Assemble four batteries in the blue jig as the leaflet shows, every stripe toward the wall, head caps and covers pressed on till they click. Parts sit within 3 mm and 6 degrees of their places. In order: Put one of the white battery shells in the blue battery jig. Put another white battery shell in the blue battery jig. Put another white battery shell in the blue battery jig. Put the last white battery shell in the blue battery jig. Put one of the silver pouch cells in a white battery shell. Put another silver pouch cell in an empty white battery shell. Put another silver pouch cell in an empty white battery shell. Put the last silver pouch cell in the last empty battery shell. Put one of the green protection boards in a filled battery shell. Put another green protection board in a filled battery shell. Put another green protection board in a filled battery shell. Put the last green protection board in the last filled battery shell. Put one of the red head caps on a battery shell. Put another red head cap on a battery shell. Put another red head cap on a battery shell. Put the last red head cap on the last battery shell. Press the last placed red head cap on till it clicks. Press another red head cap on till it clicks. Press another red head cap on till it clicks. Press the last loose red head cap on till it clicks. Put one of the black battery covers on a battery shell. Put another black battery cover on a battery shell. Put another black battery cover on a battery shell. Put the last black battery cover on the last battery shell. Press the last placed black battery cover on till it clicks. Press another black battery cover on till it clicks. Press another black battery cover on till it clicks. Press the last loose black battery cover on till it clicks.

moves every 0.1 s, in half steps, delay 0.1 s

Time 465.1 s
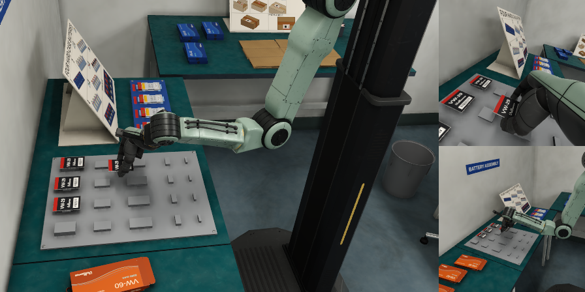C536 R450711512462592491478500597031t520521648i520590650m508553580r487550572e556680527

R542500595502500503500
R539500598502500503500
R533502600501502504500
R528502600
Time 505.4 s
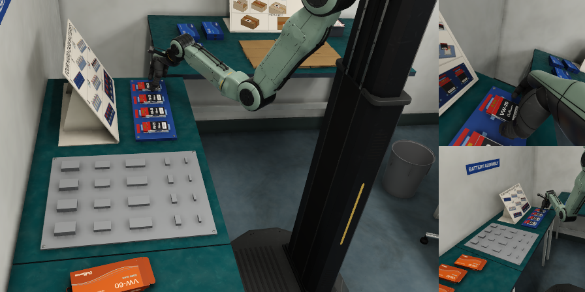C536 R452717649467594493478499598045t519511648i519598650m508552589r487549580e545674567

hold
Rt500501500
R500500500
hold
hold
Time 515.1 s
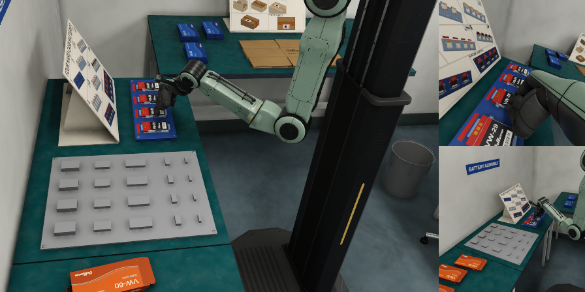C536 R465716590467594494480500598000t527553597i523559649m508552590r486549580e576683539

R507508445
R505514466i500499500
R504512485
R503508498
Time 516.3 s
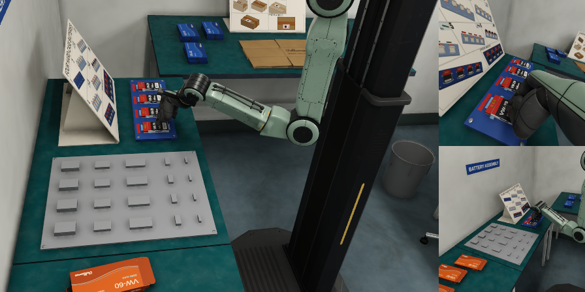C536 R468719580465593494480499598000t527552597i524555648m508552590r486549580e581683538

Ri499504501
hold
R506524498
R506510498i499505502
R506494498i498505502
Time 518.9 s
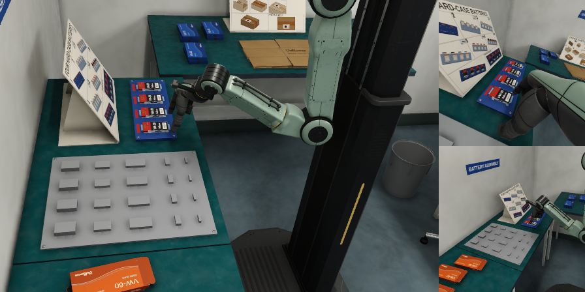C536 R481702561467594493480500598073t520496650i519622649m508552590r486549580e589682539

hold
Rt500496499
hold
hold
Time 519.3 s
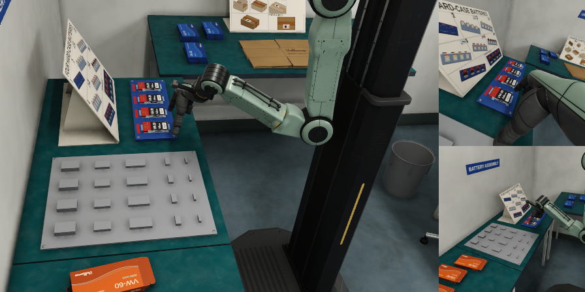C536 R481702561467594493480500598082t520487648i520625648m508552590r486549580e589682539

hold
hold
hold
hold
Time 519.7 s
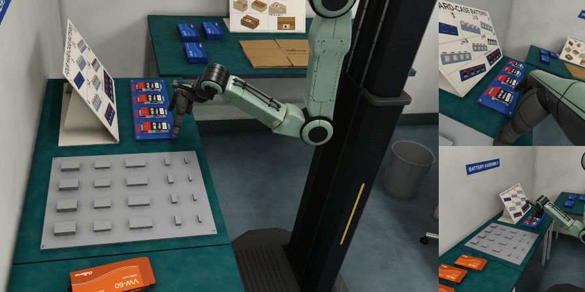C536 R481702561467594493480500598083t520487648i520625648m508552590r486549580e589682539

hold
hold
hold
hold
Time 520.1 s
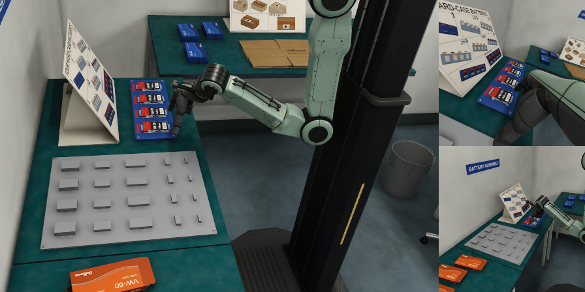C536 R481702561467594493480500598083t520487648i520625648m508552590r486549580e589682539

done
